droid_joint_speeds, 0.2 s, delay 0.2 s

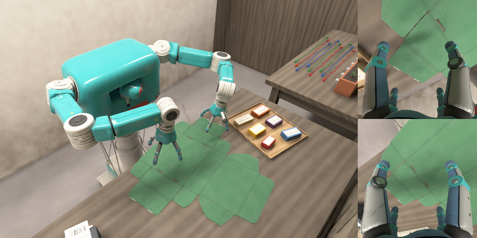R joints 96 33 -73 84 98 -98 53, 478 -78 919, -5 -9 -99, 95 30 -8, 126, tips 0 -73 123, 72 0 123, 0 72 123, -72 0 123. L joints 69 55 -54 96 -88 101 -25, 466 250 856, -17 -4 -98, 21 -98 0, 126, tips 0 73 123, 73 0 123, 0 -73 123, -73 0 123. Torso joints 347. Base. Camera 993 -466 1676, -55 50 -67, 69 73 -2

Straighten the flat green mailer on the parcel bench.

[0.00, 0.18, -0.21, -0.24, 0.17, 0.11, 1.07, 0.00, 0.000, 0.000, 0.000, 0.000, 0.000, 0.000, 0.000, 0.000, 0.000, 0.000, 0.000, 0.000, 0.03, 0.03, 0.03, 0.03, 0.03, 0.03, 0.02, 0.00, 0.000, 0.000, 0.000, 0.000, 0.000, 0.000, 0.000, 0.000, 0.000, 0.000, 0.000, 0.000, -0.021, 0.000, 0.000, 0.00]
